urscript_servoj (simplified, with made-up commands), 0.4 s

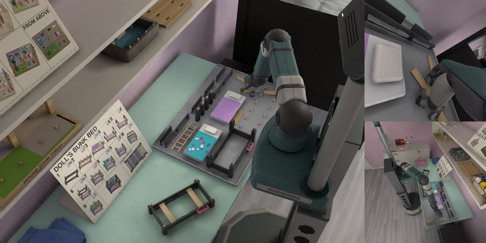R joints 67 75 85 -18 -13, 304 -556 1, -11 -8 -99, 55 -83 0, 10, tips 17 28 106, 18 63 107, 7 44 73. Torso joints 757. Base. Camera 63 990 1508, 25 -61 -75, -93 -36 -1
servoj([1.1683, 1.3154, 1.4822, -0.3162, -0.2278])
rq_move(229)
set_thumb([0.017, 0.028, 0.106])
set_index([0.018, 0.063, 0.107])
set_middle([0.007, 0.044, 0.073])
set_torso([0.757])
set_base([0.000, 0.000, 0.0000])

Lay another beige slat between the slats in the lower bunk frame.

servoj([1.1679, 1.2517, 1.5328, -0.3034, -0.2281])
rq_move(255)
set_thumb([0.018, 0.034, 0.104])
set_index([0.019, 0.057, 0.105])
set_middle([0.007, 0.044, 0.068])
set_base([0.000, 0.000, -0.0001])
